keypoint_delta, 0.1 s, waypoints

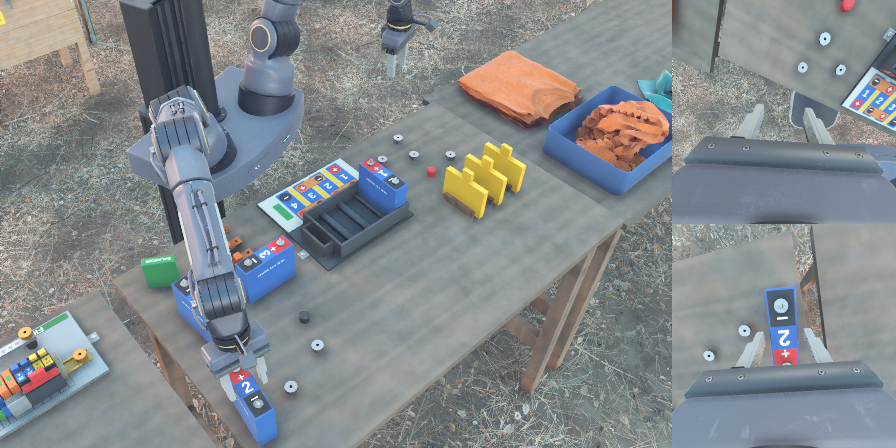R -166 1095 634, 12 98 -18, -84 0 -55, 56. L 166 996 1555, 0 100 1, -50 1 -87, 58. Base. Camera 1213, 0 72 69, 100 0 0

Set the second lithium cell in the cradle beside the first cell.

R501522500498500500498500500 L501501501499499499499500499 B500500500
